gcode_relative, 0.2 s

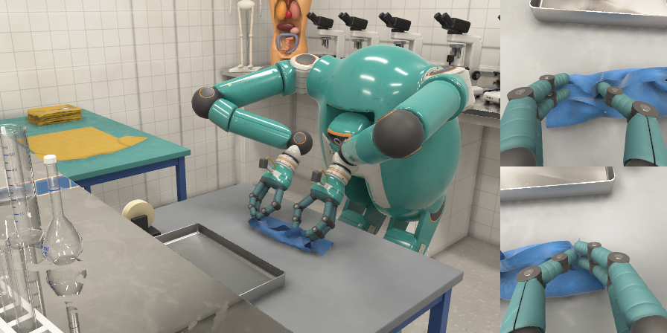R 411 -80 34, 72 3 -70, 2 -100 -3, 0, tips 0 -16 144, 12 -4 145, -12 -3 144. L 393 79 40, 70 -3 -72, -2 -100 2, 37, tips 0 28 146, 12 -27 146, -12 -27 147. Base. Camera 1178 817 556, -61 -73 -31, -77 64 -1

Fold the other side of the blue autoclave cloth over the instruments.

T2 G91 G1 X-6.7 Y1.5 Z8.7 A1.4 B5.1 C1.4 S39.8
